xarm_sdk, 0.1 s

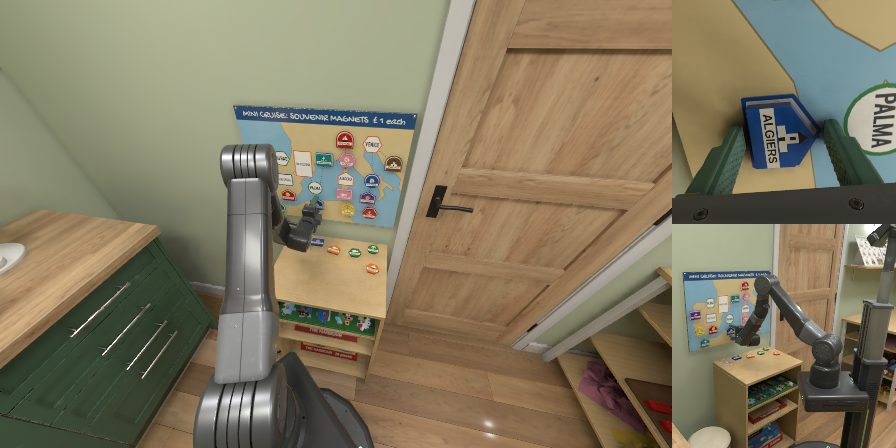R 560 -503 184, 63 -78 -1, 1 -1 100, 62. Base. Head -40 40. Camera -103 -57 742, 59 -49 -64, -64 -77 0
arm.set_servo_cartesian([560.3, -503.0, 183.8, 90.7, 0.0, 39.1])
arm.set_gripper_position(476)
base.move(0.0, 0.0, 0.0)
head.move(-40.0, 39.8)

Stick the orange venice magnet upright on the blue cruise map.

arm.set_servo_cartesian([557.6, -499.6, 183.8, 91.8, -0.3, 39.1])
base.move(-0.1, -0.1, 0.0)
